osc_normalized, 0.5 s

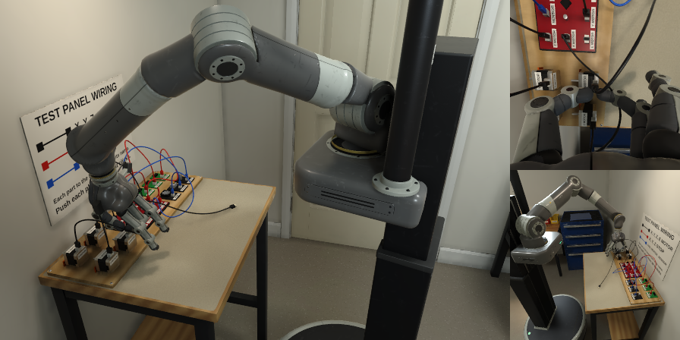R 568 297 79, 6 -22 -97, -97 -22 -1, 5, tips 0 -15 159, 30 95 176, 0 13 161, -30 95 176. Base. Camera -155 898 694, 43 -78 -45, -88 -48 -1

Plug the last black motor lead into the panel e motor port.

[0.001, 0.005, -0.030, 0.000, 0.000, 0.000, 1.00, 0.000, 0.041, -0.029, 0.000, 0.000, 0.000, 0.000, -0.065, -0.054, 0.000, 0.000, 0.000, 0.000, 0.000, 0.000]
